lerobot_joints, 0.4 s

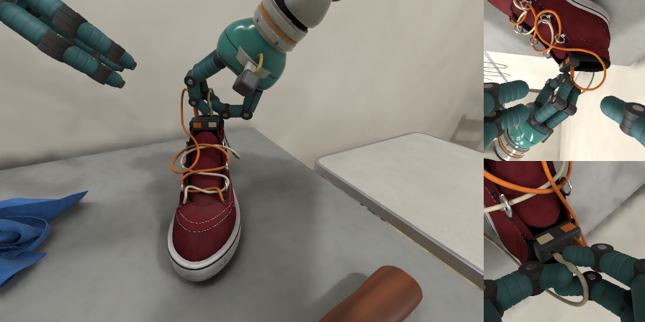R joints 88 57 -84 108 62 -37 6, 541 -37 958, 47 51 -72, 4 80 60, 0, tips 0 -2 125, 12 7 132, -12 -2 126. L joints 98 70 -90 109 121 -30 -119, 493 67 1029, 23 -70 -67, 95 32 -1, 60, tips 0 39 138, 12 -37 138, -12 -38 138. Torso joints 480. Base. Head -12 30. Camera 196 -19 1059, 85 -18 -50, -21 -98 0
{"right_j1.pos": 88.2, "right_j2.pos": 57.3, "right_j3.pos": -84.1, "right_j4.pos": 107.9, "right_j5.pos": 62.4, "right_j6.pos": -36.6, "right_j7.pos": 6.4, "right_grip.pos": 0, "right_thumb_x.pos": 0.0, "right_thumb_y.pos": -2.4, "right_thumb_z.pos": 124.6, "right_index_x.pos": 11.5, "right_index_y.pos": 6.5, "right_index_z.pos": 132.3, "right_middle_x.pos": -11.5, "right_middle_y.pos": -1.5, "right_middle_z.pos": 126.0, "left_j1.pos": 97.8, "left_j2.pos": 70.5, "left_j3.pos": -90.4, "left_j4.pos": 109.0, "left_j5.pos": 121.1, "left_j6.pos": -30.1, "left_j7.pos": -119.3, "left_grip.pos": 48, "left_thumb_x.pos": 0.0, "left_thumb_y.pos": 39.5, "left_thumb_z.pos": 137.7, "left_index_x.pos": 11.5, "left_index_y.pos": -37.3, "left_index_z.pos": 138.4, "left_middle_x.pos": -11.5, "left_middle_y.pos": -37.8, "left_middle_z.pos": 138.1, "t1.pos": 480.2, "forward.pos": 0.0, "left.pos": 0.0, "turn_left.pos": 0.0, "pan.pos": -12.0, "tilt.pos": 30.1}

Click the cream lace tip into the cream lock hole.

{"right_j1.pos": 87.6, "right_j2.pos": 57.1, "right_j3.pos": -84.4, "right_j4.pos": 107.6, "right_j5.pos": 61.9, "right_j6.pos": -36.4, "right_j7.pos": 6.4, "right_grip.pos": 0, "right_thumb_x.pos": 0.0, "right_thumb_y.pos": 7.7, "right_thumb_z.pos": 117.7, "right_index_x.pos": 11.5, "right_index_y.pos": -10.1, "right_index_z.pos": 121.1, "right_middle_x.pos": -11.5, "right_middle_y.pos": -7.4, "right_middle_z.pos": 122.0, "left_j1.pos": 98.0, "left_j2.pos": 70.5, "left_j3.pos": -90.4, "left_j4.pos": 109.0, "left_j5.pos": 121.1, "left_j6.pos": -30.2, "left_j7.pos": -119.2, "left_grip.pos": 48, "left_thumb_x.pos": 0.0, "left_thumb_y.pos": 40.3, "left_thumb_z.pos": 138.0, "left_index_x.pos": 11.5, "left_index_y.pos": -37.7, "left_index_z.pos": 138.4, "left_middle_x.pos": -11.5, "left_middle_y.pos": -38.0, "left_middle_z.pos": 138.0, "t1.pos": 479.6, "forward.pos": 0.0, "left.pos": 0.0, "turn_left.pos": 0.0, "pan.pos": -12.0, "tilt.pos": 30.2}
